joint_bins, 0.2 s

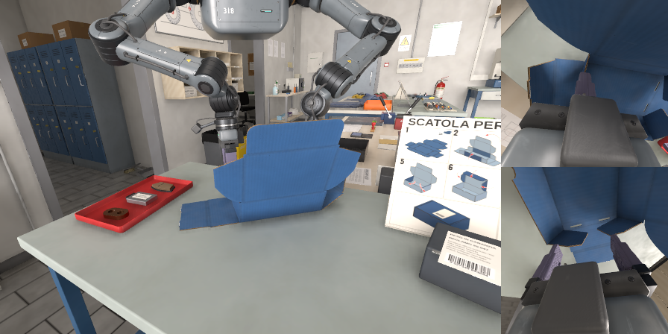R joints 47 35 -89 100 -63 -45 53, 356 -133 118, 14 1 -99, 99 1 14, 94. L joints 50 29 -93 86 -50 -43 132, 443 118 99, 27 -1 -96, 0 -100 1, 0. Torso joints 645. Base. Camera 1039 -203 377, -92 18 -35, 20 98 -4

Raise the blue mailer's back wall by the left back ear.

128 127 128 127 128 128 128 255 128 128 128 128 128 128 128 0 128 128 128 128
